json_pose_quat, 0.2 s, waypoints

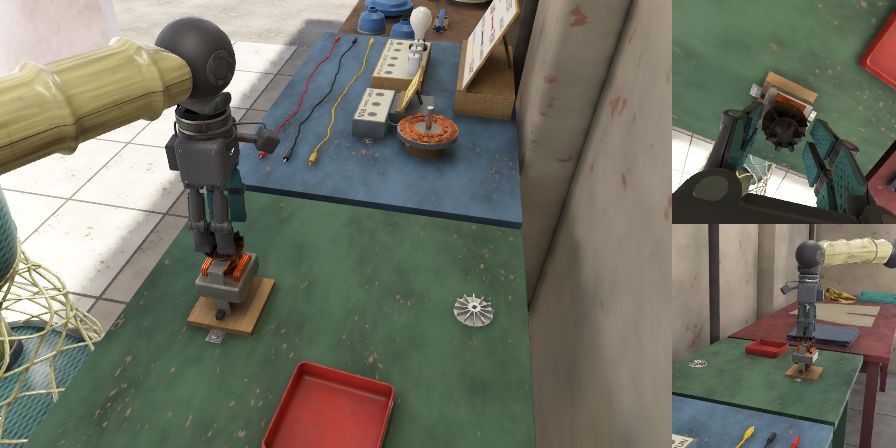R 685 46 934, -1 -1 -100, 27 -96 1, 58. Camera 1027 -427 1389, -27 73 -63, 94 35 0
{"arm": {"position": [0.685, 0.046, 0.934], "rotation": [0.005, 0.991, 0.134, -0.004], "gripper": 0.058}}

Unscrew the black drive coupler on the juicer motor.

{"arm": {"position": [0.684, 0.047, 0.935], "rotation": [0.003, 0.996, -0.092, -0.005]}}
